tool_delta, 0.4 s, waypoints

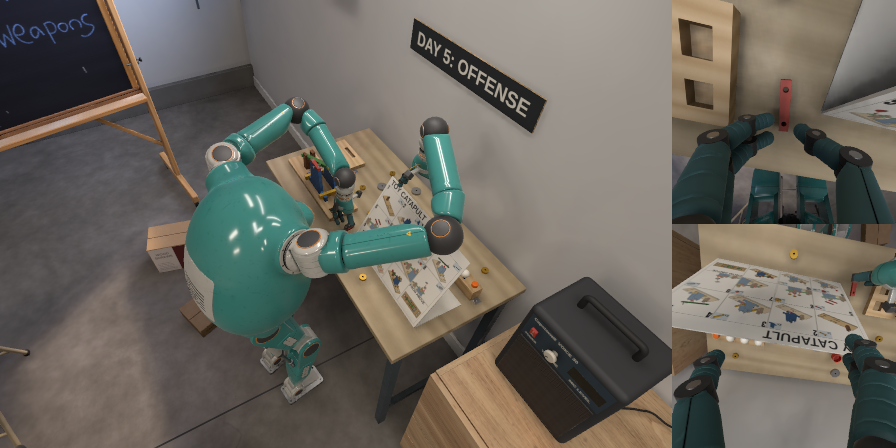R 255 866 887, -1 100 0, -64 0 77, 126, tips 0 -75 146, 12 74 147, -12 74 147. L 21 1154 1023, -2 100 0, 60 1 -80, 20, tips 0 19 145, 12 -18 146, -12 -18 146. Base. Camera 1204, 0 75 66, 100 1 0

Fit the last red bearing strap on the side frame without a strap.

R500500500m500500500 L499500506500500500501t500501500i500499500m500499500 B500500500
